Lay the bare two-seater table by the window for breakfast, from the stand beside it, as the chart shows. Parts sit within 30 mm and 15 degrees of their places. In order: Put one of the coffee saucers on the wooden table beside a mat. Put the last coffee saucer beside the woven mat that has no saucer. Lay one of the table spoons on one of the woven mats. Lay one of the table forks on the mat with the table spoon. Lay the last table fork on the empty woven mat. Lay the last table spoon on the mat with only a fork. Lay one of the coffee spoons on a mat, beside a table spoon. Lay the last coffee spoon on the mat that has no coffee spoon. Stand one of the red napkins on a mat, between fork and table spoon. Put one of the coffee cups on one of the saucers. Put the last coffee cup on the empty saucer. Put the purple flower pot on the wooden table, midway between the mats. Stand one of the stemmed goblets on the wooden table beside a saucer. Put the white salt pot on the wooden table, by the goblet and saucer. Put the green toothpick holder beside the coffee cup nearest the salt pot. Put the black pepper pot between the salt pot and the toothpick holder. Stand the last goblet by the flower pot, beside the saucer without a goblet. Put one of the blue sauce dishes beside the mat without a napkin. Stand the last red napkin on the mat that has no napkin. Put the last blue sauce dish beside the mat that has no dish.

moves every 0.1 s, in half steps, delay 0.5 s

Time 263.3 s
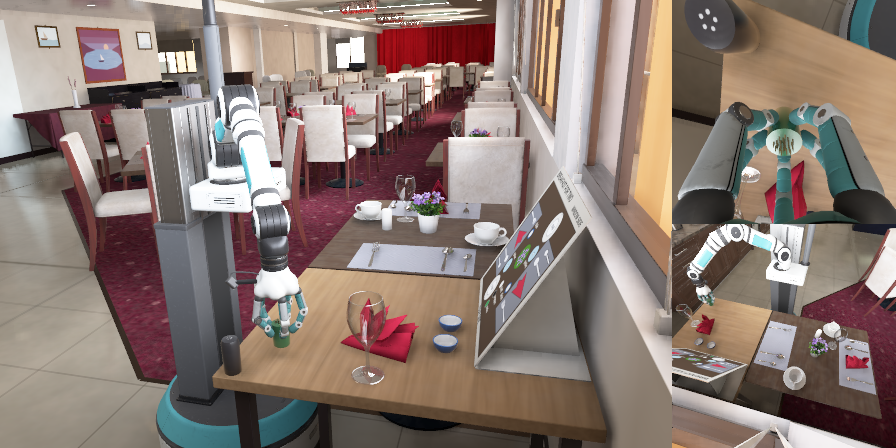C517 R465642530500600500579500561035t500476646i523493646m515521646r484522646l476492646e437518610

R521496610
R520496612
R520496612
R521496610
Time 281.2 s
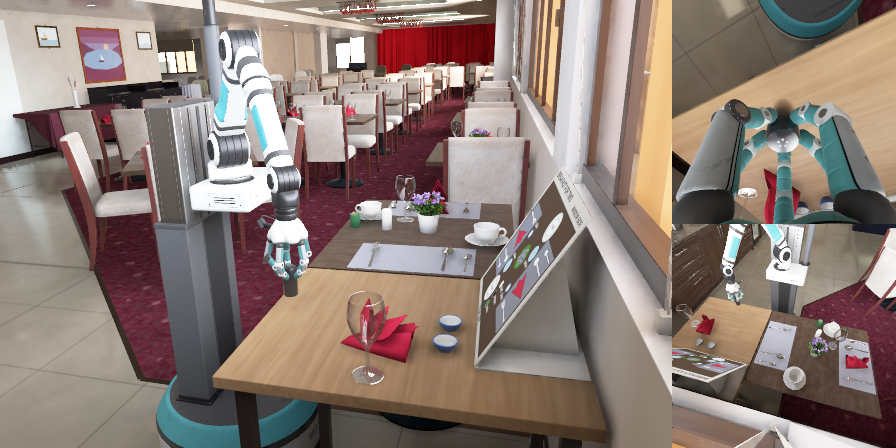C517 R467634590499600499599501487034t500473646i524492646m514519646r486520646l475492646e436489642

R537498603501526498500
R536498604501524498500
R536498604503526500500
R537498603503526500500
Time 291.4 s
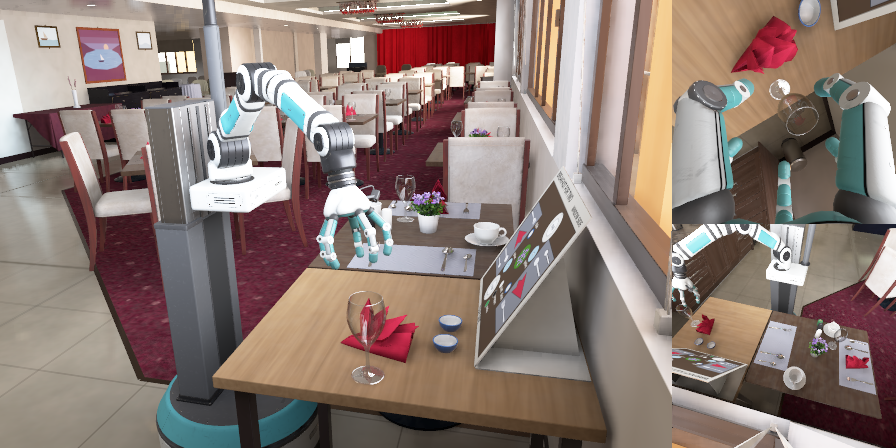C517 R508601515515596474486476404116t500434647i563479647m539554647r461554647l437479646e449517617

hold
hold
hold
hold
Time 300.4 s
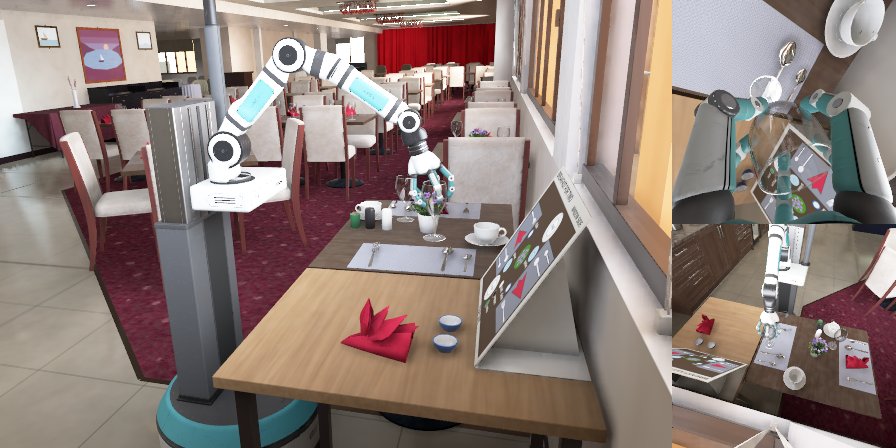C517 R575607661531595496568475431073t500457646i541487646m527537646r474536647l459487647e468496675

R531530585500486500500
R526530576500488500500
R520534558501490498500
R514536537
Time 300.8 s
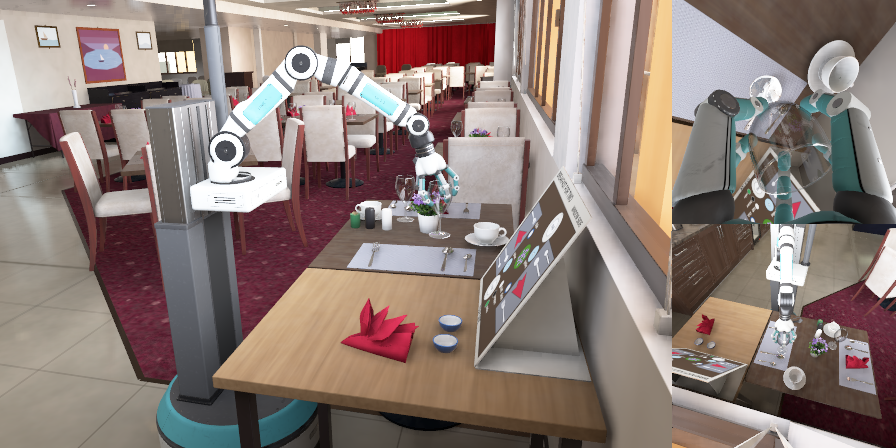C517 R584613685531595500578475443073t500457646i541487646m527537647r474536647l459487647e477504684

R506534518501498498500
R501526506
R496514499
hold
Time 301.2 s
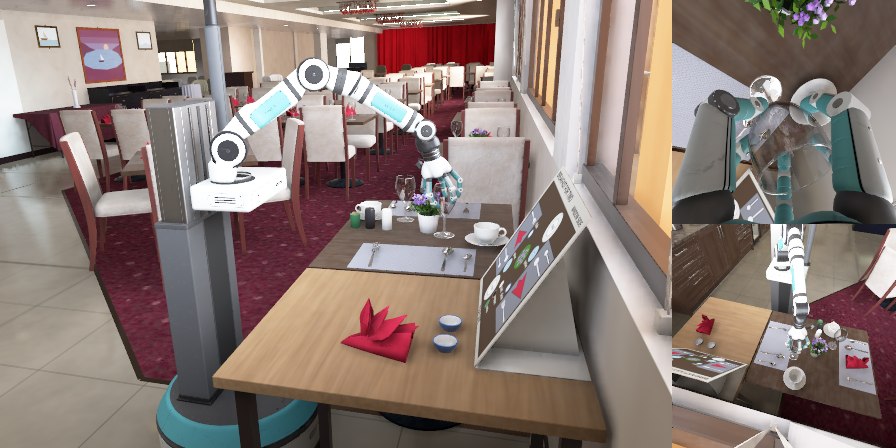C517 R591621704530595503583475450073t500457646i541487646m527537647r474536647l459487647e484513691

R497496497
hold
hold
hold
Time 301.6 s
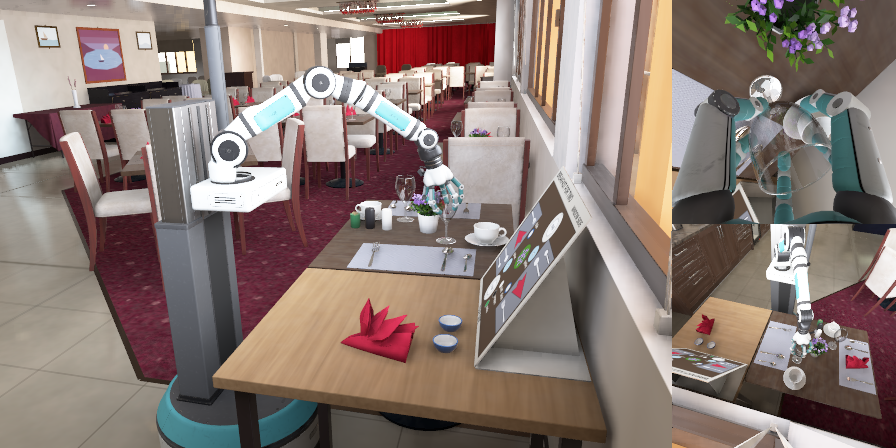C517 R593627707530595504584475452073t500457646i541487646m527537647r474536647l459487647e486517692

R497496497
R497496495
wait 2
Rr511486495l515508495
hold
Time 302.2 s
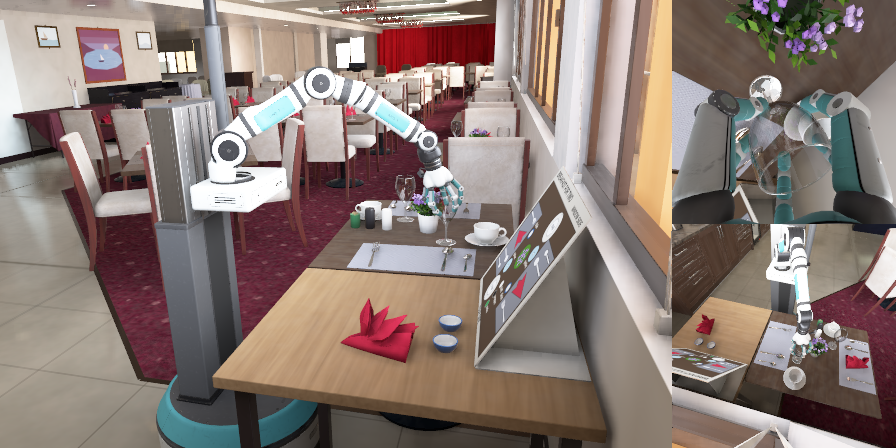C517 R593628707531595504584475452073t500457646i541487646m527537647r474536647l459487647e486517692

Rt500506499i492504498m495492498r506492498l508505498
Rt500501500i499500500m499499500r501499500l501500500
Rt500499500i501500500m500501500r499500500l499500500
Rr499500500l499500500
Rt500499500i501500500m500500499r499500500l499500500
Rt500499500m501500500r500501500
Rt500495500i504499500m503503500r498503500l496499500
Rt500492500i507497500m505507500r495507500l492497500
Rt500489500i510496500m506509500r494508500l490497500
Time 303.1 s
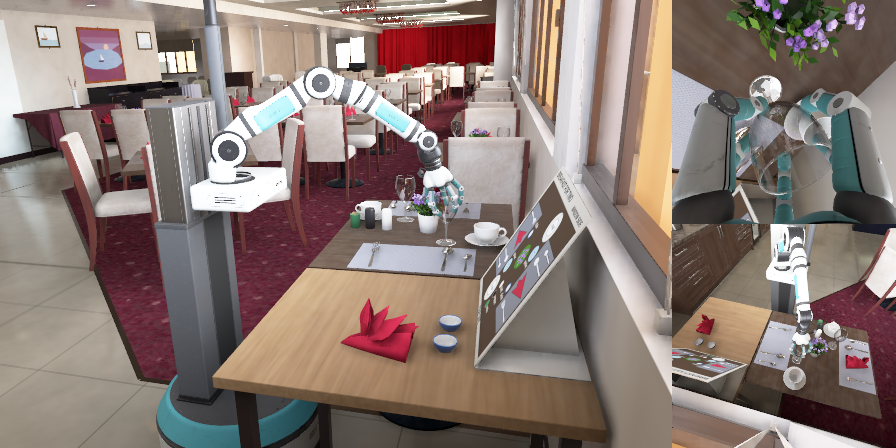C517 R593628707531595504584475452076t500456647i543487647m528538647r473538647l457486647e486517692

Rt500489500i511496500m506509500r493509500l489496500
Rt500489500i511496500m506509500r494509500l489496500
Rm504505500r496506500
Rm501502500
Rt500498500
hold
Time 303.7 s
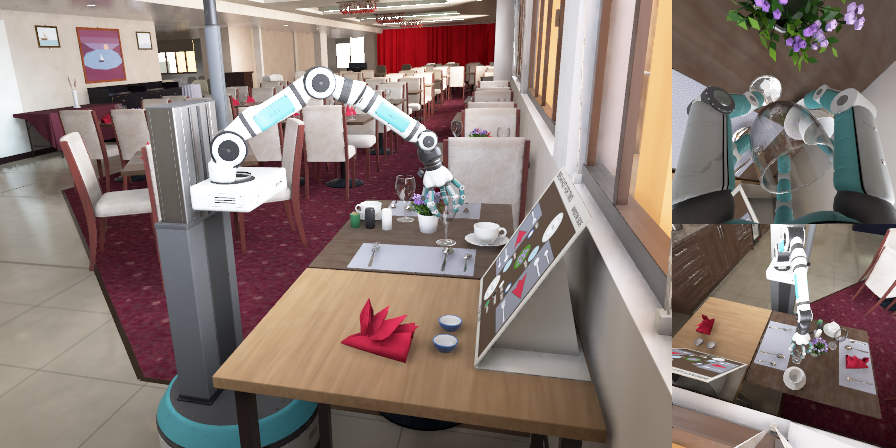C517 R593628707531595504584475452091t500448647i549484647m532544647r469543647l450484647e486517692

Ri501500500
hold
hold
R491478498t500503500i497501500m499498500r501498500l502501500
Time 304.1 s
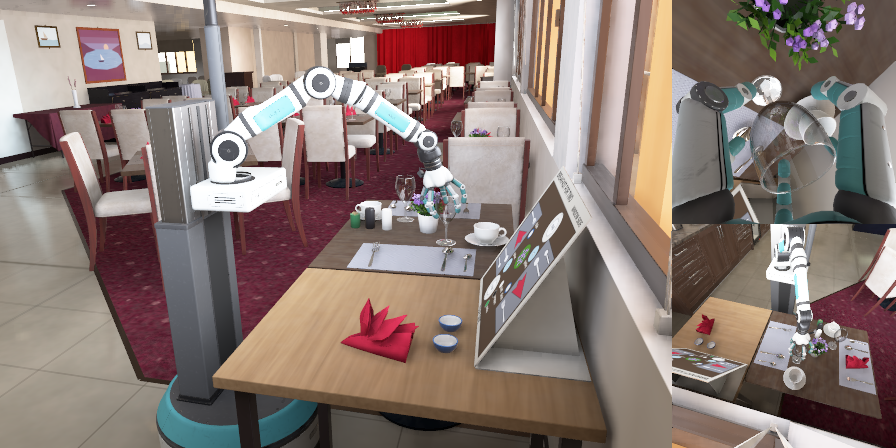C517 R593628707531595504584475452111t500437647i560480647m537551647r463551647l440480647e486517692

R483454496t500507500i494502500m497495500r503495500l506502500
R475426493t500510500i491503500m495492500r505493500l509503500
R468410489t500511500i489503500m493491500r506491500l510504500
R462402480t500511500i489504500m493491500r507491500l511504500
R463410470499500502500t500501500i498501500m498498500r502497500l503501500
R469436456499502504500t500507499i491503498m494492498r506492498l510503498
R477466445498506506500t500502500i498500500m499499500r501498500l502500500
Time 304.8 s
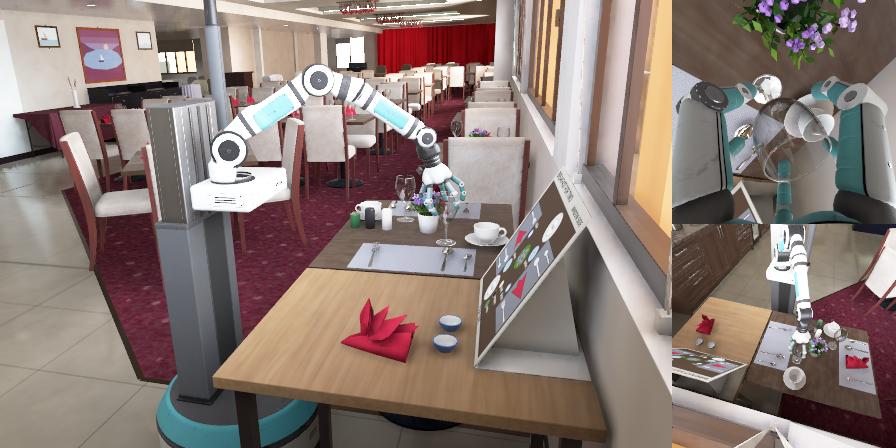C517 R591624707531595504584475452107t500439647i558481647m536550647r464550647l441481647e484513692

R484498428498508509500t500505500i496501500m497496500r503496500l504501500
R487520415498508509500t500507498i490503498m494492498r506491498l510503498
R486534403498508509500t500501500i499500500m500499500r501499500l501500500
R485534398498508509500i501500500m500500501
